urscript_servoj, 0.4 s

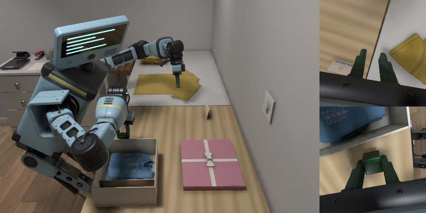R joints 127 56 -75 142 104 -100 1, 338 -214 881, 1 -1 -100, -100 7 -1, 33. L joints 134 35 -82 86 -83 97 -127, 590 182 940, 7 -10 -99, -1 100 -10, 26. Torso joints 280. Base. Camera 569 -1177 1581, -6 87 -50, 100 4 -4
servoj([2.2253, 0.9853, -1.3096, 2.4824, 1.8182, -1.7379, 0.0240]) # right
rq_move(178) # right
servoj([2.3459, 0.6095, -1.4241, 1.4935, -1.4425, 1.7010, -2.2226]) # left
rq_move(195) # left
set_torso([0.280])
set_base([0.000, 0.000, 0.0000])

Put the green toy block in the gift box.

servoj([2.3563, 0.9927, -1.2425, 2.3937, 1.9867, -1.8161, -0.0584]) # right
rq_move(187) # right
servoj([2.3492, 0.6082, -1.4229, 1.4921, -1.4413, 1.7036, -2.2223]) # left
set_torso([0.278])
